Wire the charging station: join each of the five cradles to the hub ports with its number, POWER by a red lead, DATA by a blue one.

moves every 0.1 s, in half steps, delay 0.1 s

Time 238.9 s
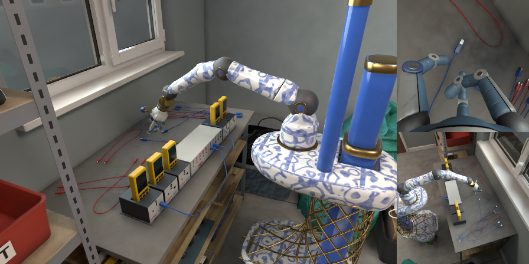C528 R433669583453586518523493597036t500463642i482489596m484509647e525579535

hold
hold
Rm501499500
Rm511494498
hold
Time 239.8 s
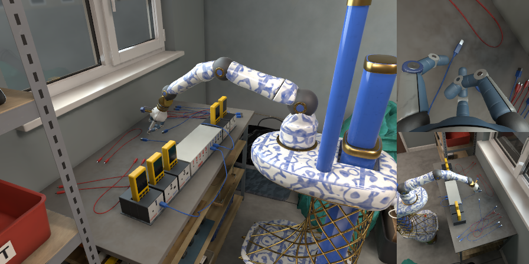C528 R433669583453586518523493597026t500463642i482489596m496502644e525579535

hold
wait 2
R484512503500502500500
R470526505500504500500
R463538506502504499500
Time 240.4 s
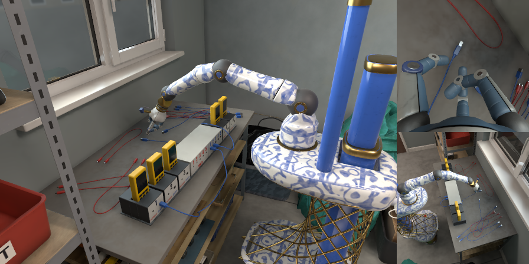C528 R429671584453586518525493597026t500463642i482489596m496502644e523585534

R466540506502506499500
R476536502
R487532500
R497524503
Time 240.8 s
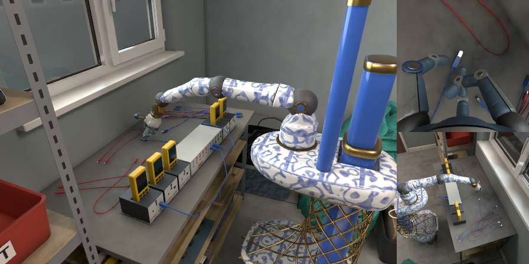C528 R424679584454587520527492596026t500463642i482489596m496502644e520600534

R500518503
R500512500
R500508500
R500504500
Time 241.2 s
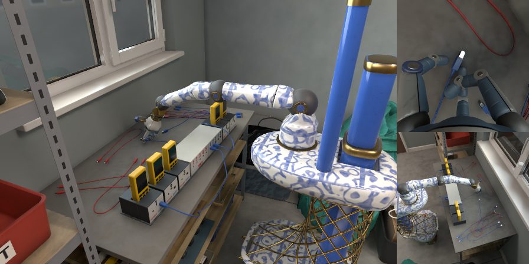C528 R424682585454587520527492596026t500463642i482489596m496502644e520603534

Rt500501498
hold
Rt500501498
Rm499501501
R499498498501500502500m498502501
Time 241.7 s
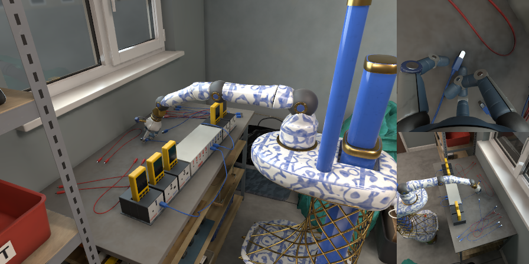C528 R424682585454587520527492596024t500464639i482489596m497502644e520603534

Rm497502502
Rm496502502
Rm498501501
hold
Rm499500500
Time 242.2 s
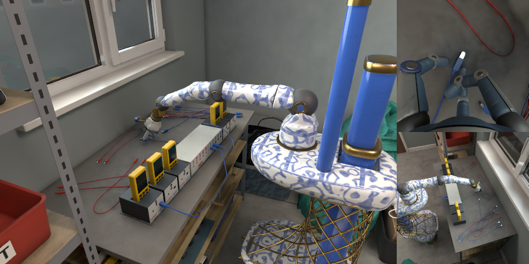C528 R424682584454586521527492596025t500464639i482489596m496502644e520602534

Rm499499500
hold
Rm499499500
Rm499499500
R503498500499502498500
Rm500500501
R500498500
Rm501501500
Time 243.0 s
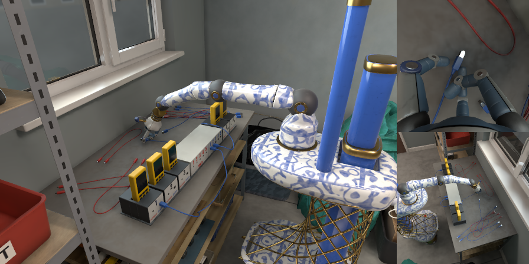C528 R424682584454587521528492596025t500464639i482489596m496502645e520602534

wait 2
Rt500511500
Rt500513504
Rt500513504
Rt500515502
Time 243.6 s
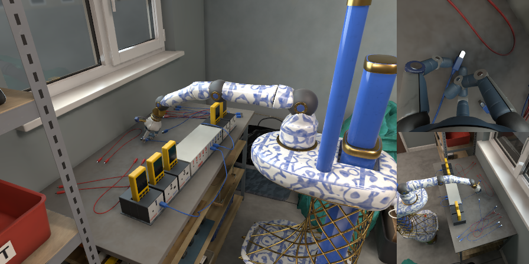C528 R424682584454587521528492596018t500474642i482489596m496502644e520602534

Rt500518498
Rt500521494m500498500
Rt500525487m500493498
Rt500525486m501486496
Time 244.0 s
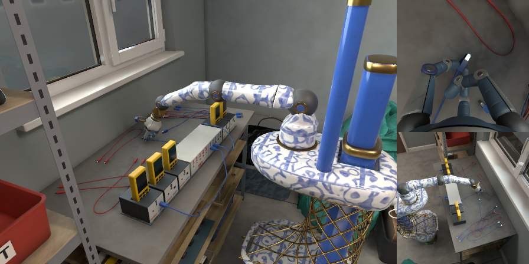C528 R424682584454586521528492596014t500488643i482489596m495510646e520602534

Rt500524486m504480493
Rt500523486m509478490
Rt500521487m510477489
hold
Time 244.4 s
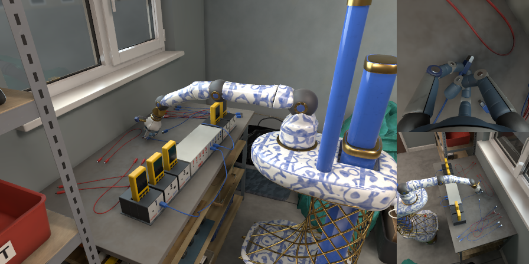C528 R424682584454587521528492596013t500495642i482489596m496516646e520602534

hold
R500482500
R500460500
R500446500
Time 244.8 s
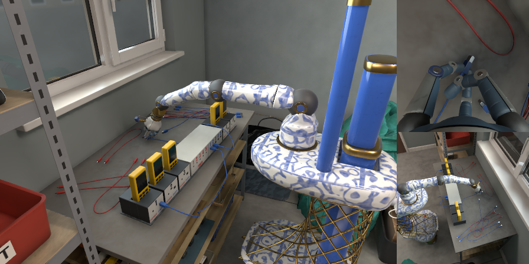C528 R424679585454587521528492596013t500495643i482489596m496516646e520599534

R500442500
R500452500
R500464500
R500482500
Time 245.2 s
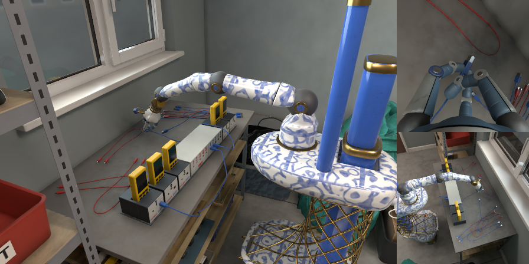C528 R424669584454586521528492596013t500495643i482489596m496516646e521591533

hold
hold
hold
B499504500
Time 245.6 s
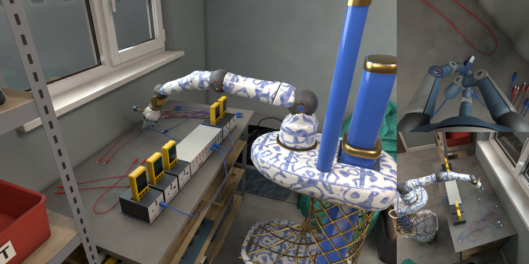C528 R424667584454587521528492596013t500495643i482489596m496516646e521591533

R500498500 B498511500
B497520500
B495527500
B493533500
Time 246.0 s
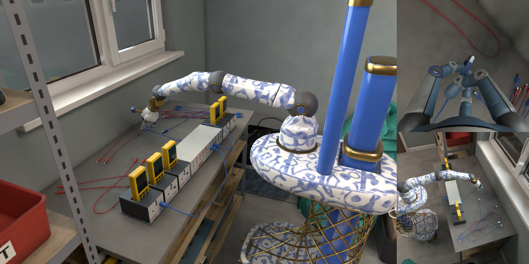C528 R421667577454587520528492596013t500495643i482489596m496516646e518591526

B492539500
B492543500
B492546500
B491547500
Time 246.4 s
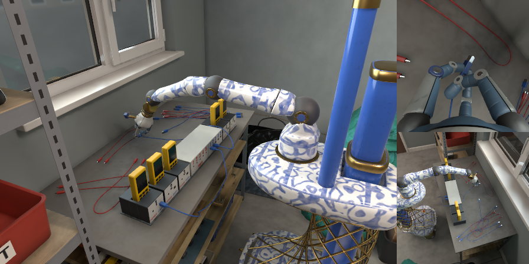C528 R416667559454587520528492596013t500495643i482489596m496516646e513591508

B491548500
B491546500
B492544500
B493539500
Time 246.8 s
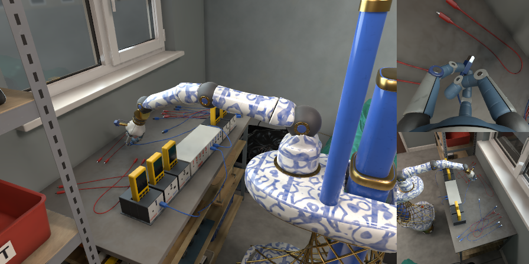C528 R410667539454587521528492596013t500495643i482489596m496516646e507591488

B494534500
B495528500
B496521500
B497513500
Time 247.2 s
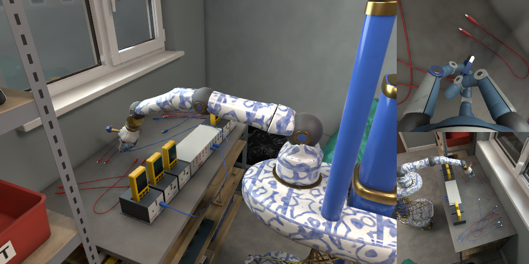C528 R406667527454587521528492596013t500496643i482489596m496517646e503591476

B499505500
hold
hold
hold
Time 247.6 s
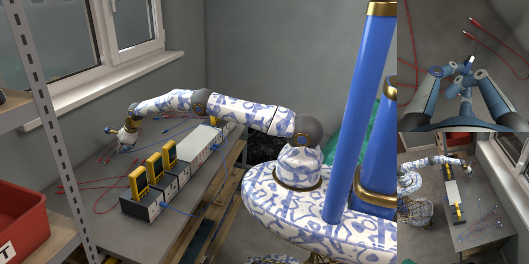C528 R406667526454587521528492596013t500496643i482489596m496517646e503591475

hold
R518482511497500503500
R538464523494500502500
R559442531490500503500
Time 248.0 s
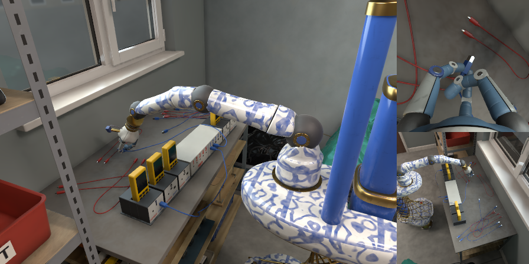C528 R410663529453586519528494596013t500496643i482489596m496517646e505584477

R572430541487500503500
R580420547487500503500
R584416549485498505500
R587416549484498503500
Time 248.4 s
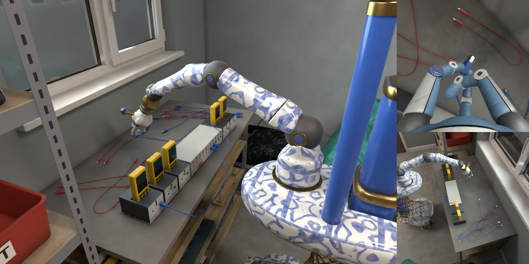C528 R426647537450586511528504596013t500496643i482489596m496517646e518566485

R587414549484500503500
R586414548484500506500
R586414545485498507500
R587412543487498509500
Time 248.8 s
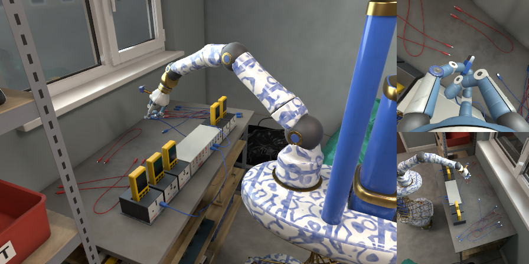C528 R445629547446584502527515595013t500496643i482489596m496517646e534554491

R586410539486498512500
R586408532485498510500
R585406522485496510500
R581402502484496509500
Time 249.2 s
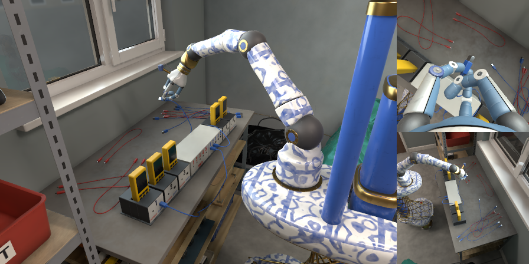C528 R464609553440579493524527593013t500496643i482489596m496517646e549546493

R575400480481496508500
R564402455481496508500
R553408436482496507500
R542414417481494506500
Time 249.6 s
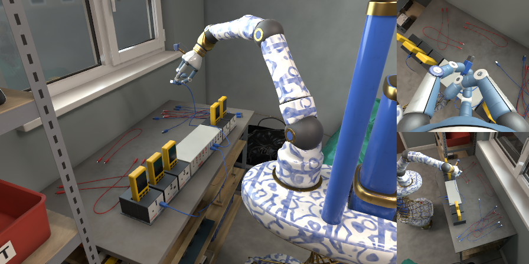C528 R478589544435574482520539590013t500496643i482489596m496517646e560536486

R534422405481494506500
R529430399483496504500
R525436391484494503500
R521448387484494503500
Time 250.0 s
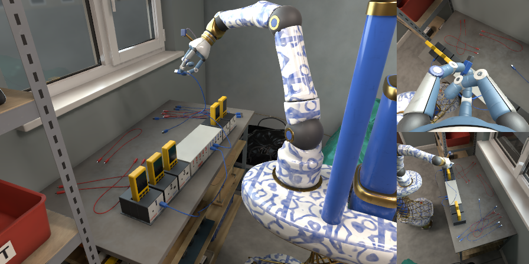C528 R484573522433569472516550585013t500496643i482489596m496517646e567526470

R519458384483494502500
R516466378483494502500
R514474375484494503500
R512480373484494503500
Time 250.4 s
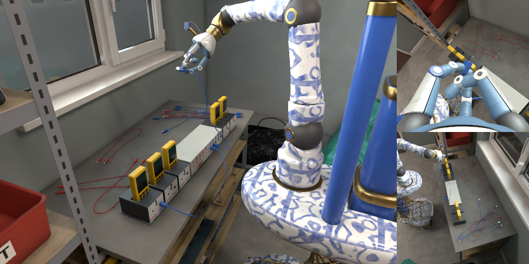C528 R487566496432563463512560579013t500496643i482489596m496517646e573521451

R512486373483494502500
R511496375483494502500
R508506374483494502500
R506526379480494501500
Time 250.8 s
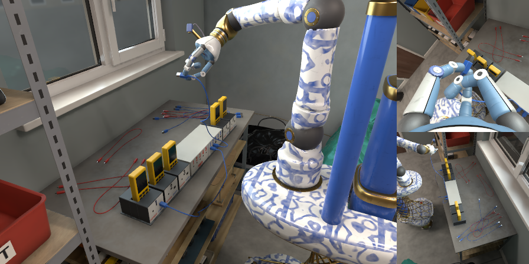C528 R489565468432557454508569572013t500496643i482489596m496517646e579520432

R503550390477494501500
R496580422476492502500
R492606454476492502500
R488620486476496500500
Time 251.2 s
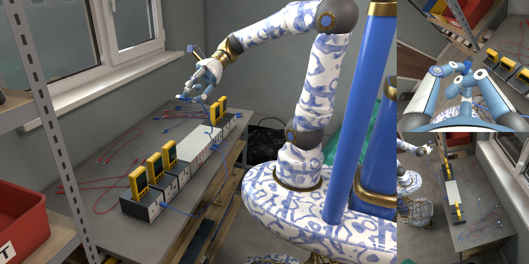C528 R489582450433546442504580560013t500496643i482489596m496517646e580521431

R488626505479498500500
R489628515482500500500
R490626519482502500500e435530645
R493624519484504500500e439548650
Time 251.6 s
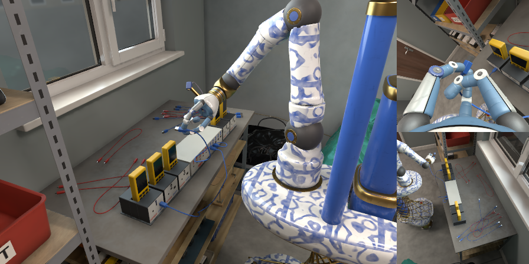C528 R486609452433536435503589546013t500496643i482489596m496517646e566524460

R497624521486506502500
R502626517486510502500
R505628515487514500500
R508628512489516502500
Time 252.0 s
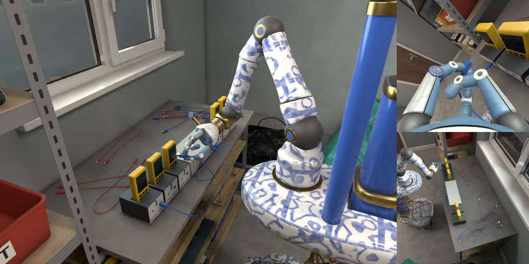C528 R486637456428527435503594535013t500496643i482489596m496517646e554542492

R509626511490518503500
R509620508490518503500
R510608505491516502500
R508586503493514501500
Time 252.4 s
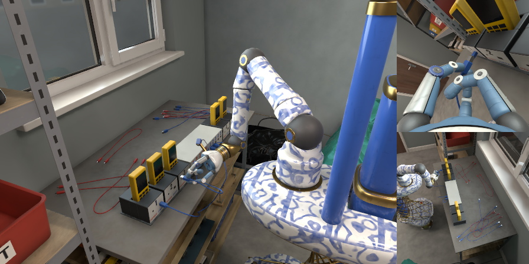C528 R487662458420519443504596526013t500496643i482489596m496517646e548573512

R505564503496510501500
R494536508
R481516511
R479506510
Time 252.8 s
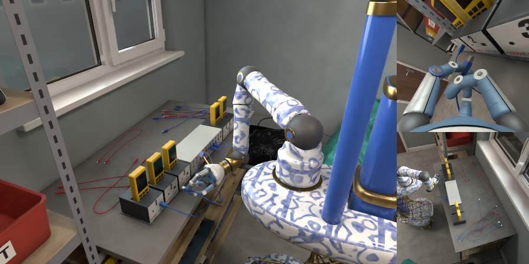C528 R486672460418517446504597524013t500496643i482489596m496517646e547584516

R484500509
R491498505500502500500
hold
hold
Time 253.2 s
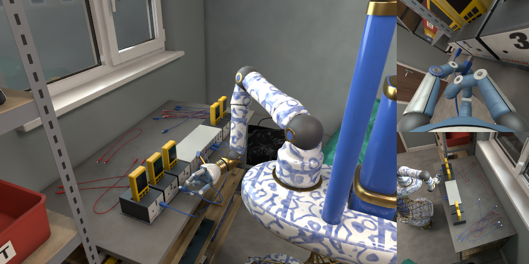C528 R484672461417517446504597524013t500496643i482489596m496517646e547584516

R494502505499502496500
R488506510499504493500
R487506509
R490502506
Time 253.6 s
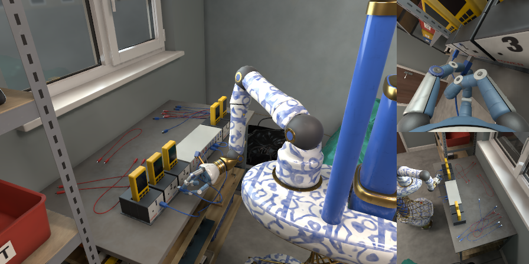C528 R482673463417519448508597524013t500496643i482489596m496517646e546583515

R491500505
hold
R498500501
hold
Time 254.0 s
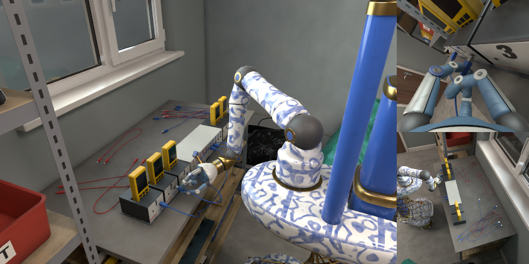C528 R481673463417519448508597524013t500496643i482489596m496517646e545583515

hold
R496500501
R493500504
R493500504
R493500504499500498500
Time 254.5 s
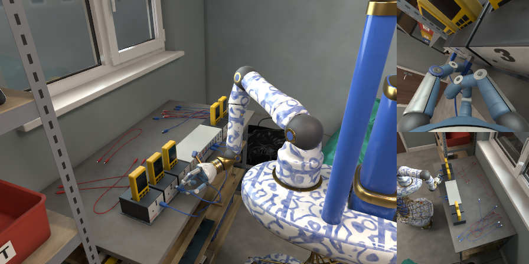C528 R480673464417519448508597524013t500496643i482489596m496517646e545583515

R491500505
R490500506500500500500
hold
hold
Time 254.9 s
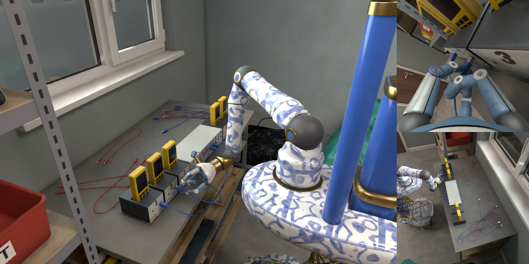C528 R479673464418519447508597523013t500496642i482489596m495517647e544583514

R492500507
hold
hold
hold
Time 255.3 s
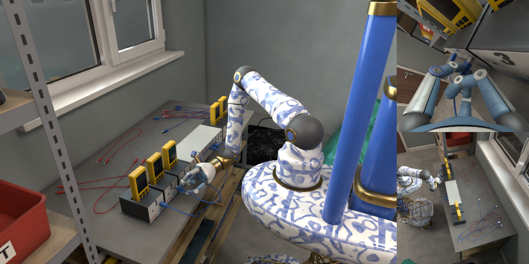C528 R479673464418519447508597523013t500496642i482489596m494517647e544583514

hold
R500500503
R507500499
R509498495
R512494492
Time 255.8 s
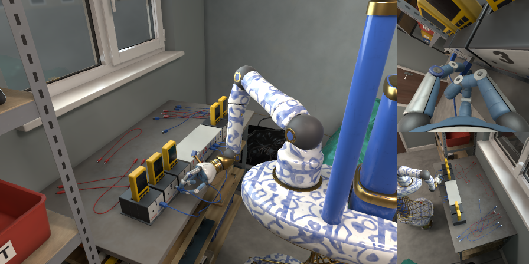C528 R480673464417519447508597523013t500496642i482489596m494517647e545583515

R510494494
R506494498
hold
hold
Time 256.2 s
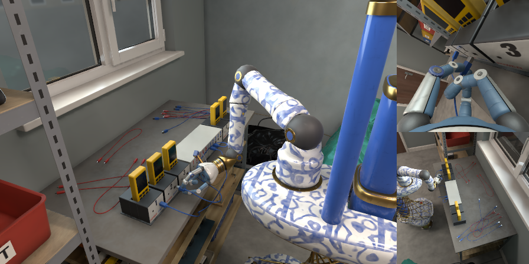C528 R482672463417520447508597523013t500496642i482489596m494517647e546582515

hold
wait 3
R496506501503496503500
R491510505505494503500
R493508504504496502500
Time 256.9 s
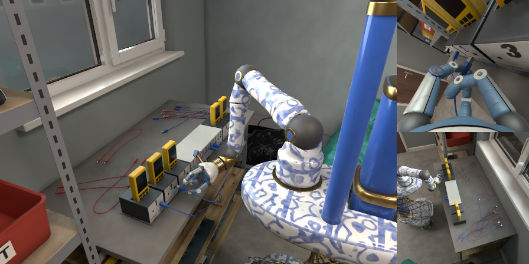C528 R481673463418519446506597525013t500496642i482489596m494517647e545583514

R496502501503498500500
hold
hold
hold
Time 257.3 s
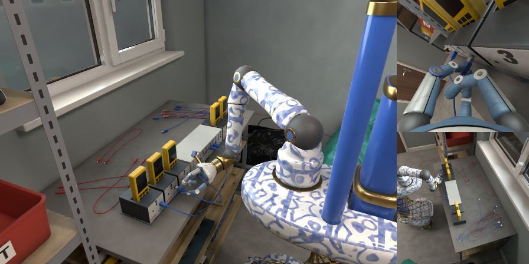C528 R480673463419520445506596527013t500496642i482489596m494517647e544583514

hold
R497500503
R494500502500502500500
R493500504
R493500504
R493500504
